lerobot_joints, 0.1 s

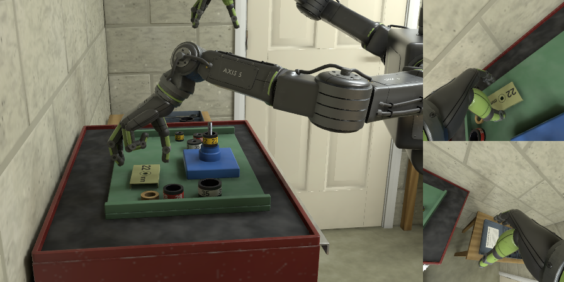R joints 116 34 -78 79 -100 94 -136, 563 -175 272, 0 0 -100, 100 0 0, 96, tips 15 -12 123, 21 106 124, 4 106 125, -13 107 122, -28 104 102. L joints 96 51 -88 78 68 -69 44, 629 346 60, 0 -1 -100, -97 -23 1, 75, tips 15 -2 124, 24 -92 126, 7 -92 125, -10 -40 66, -22 -39 60. Torso joints 399. Base. Camera 324 1300 431, 16 -93 -32, -99 -17 0
{"right_j1.pos": 115.8, "right_j2.pos": 33.8, "right_j3.pos": -78.0, "right_j4.pos": 78.9, "right_j5.pos": -100.3, "right_j6.pos": 93.7, "right_j7.pos": -136.2, "right_grip.pos": 100, "right_thumb_x.pos": 14.9, "right_thumb_y.pos": -12.0, "right_thumb_z.pos": 123.1, "right_index_x.pos": 21.1, "right_index_y.pos": 105.6, "right_index_z.pos": 124.2, "right_middle_x.pos": 3.9, "right_middle_y.pos": 106.3, "right_middle_z.pos": 125.3, "right_ring_x.pos": -12.5, "right_ring_y.pos": 106.7, "right_ring_z.pos": 121.6, "right_little_x.pos": -28.2, "right_little_y.pos": 104.4, "right_little_z.pos": 102.2, "left_j1.pos": 96.1, "left_j2.pos": 50.9, "left_j3.pos": -88.3, "left_j4.pos": 78.1, "left_j5.pos": 68.0, "left_j6.pos": -69.2, "left_j7.pos": 44.1, "left_grip.pos": 78, "left_thumb_x.pos": 14.8, "left_thumb_y.pos": -1.7, "left_thumb_z.pos": 124.2, "left_index_x.pos": 23.5, "left_index_y.pos": -91.8, "left_index_z.pos": 125.6, "left_middle_x.pos": 6.6, "left_middle_y.pos": -91.5, "left_middle_z.pos": 125.1, "left_ring_x.pos": -9.6, "left_ring_y.pos": -40.0, "left_ring_z.pos": 66.0, "left_little_x.pos": -21.7, "left_little_y.pos": -38.7, "left_little_z.pos": 59.8, "t1.pos": 399.2, "forward.pos": 0.0, "left.pos": 0.0, "turn_left.pos": 0.0}

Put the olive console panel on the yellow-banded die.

{"right_j1.pos": 115.8, "right_j2.pos": 33.7, "right_j3.pos": -78.0, "right_j4.pos": 78.9, "right_j5.pos": -100.3, "right_j6.pos": 93.7, "right_j7.pos": -136.2, "right_grip.pos": 100, "right_thumb_x.pos": 14.9, "right_thumb_y.pos": -12.0, "right_thumb_z.pos": 123.1, "right_index_x.pos": 21.1, "right_index_y.pos": 105.6, "right_index_z.pos": 124.3, "right_middle_x.pos": 3.9, "right_middle_y.pos": 106.3, "right_middle_z.pos": 125.3, "right_ring_x.pos": -12.6, "right_ring_y.pos": 106.7, "right_ring_z.pos": 121.6, "right_little_x.pos": -28.2, "right_little_y.pos": 104.3, "right_little_z.pos": 102.2, "left_j1.pos": 95.5, "left_j2.pos": 51.1, "left_j3.pos": -88.3, "left_j4.pos": 78.5, "left_j5.pos": 67.6, "left_j6.pos": -68.7, "left_j7.pos": 44.5, "left_grip.pos": 67, "left_thumb_x.pos": 14.8, "left_thumb_y.pos": -7.7, "left_thumb_z.pos": 124.2, "left_index_x.pos": 23.5, "left_index_y.pos": -87.8, "left_index_z.pos": 125.6, "left_middle_x.pos": 6.6, "left_middle_y.pos": -86.5, "left_middle_z.pos": 125.1, "left_ring_x.pos": -9.7, "left_ring_y.pos": -40.2, "left_ring_z.pos": 65.5, "left_little_x.pos": -21.5, "left_little_y.pos": -38.6, "left_little_z.pos": 59.8, "t1.pos": 399.2, "forward.pos": 0.0, "left.pos": 0.0, "turn_left.pos": 0.0}
